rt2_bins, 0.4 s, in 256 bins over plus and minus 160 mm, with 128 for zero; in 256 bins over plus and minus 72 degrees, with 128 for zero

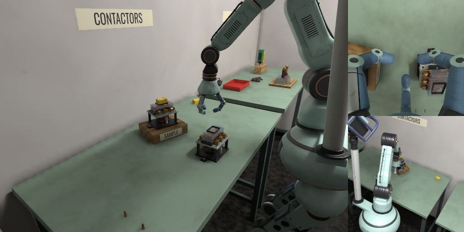R 377 140 124, 1 1 -100, -82 57 -1, 46, tips 0 -31 133, 27 15 132, -27 15 133. Base. Camera -38 963 512, 54 -74 -41, -81 -58 -3

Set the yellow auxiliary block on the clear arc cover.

0 178 61 118 128 128 120 172 128 128 128 128 128 128 128 128 128 128 128 128
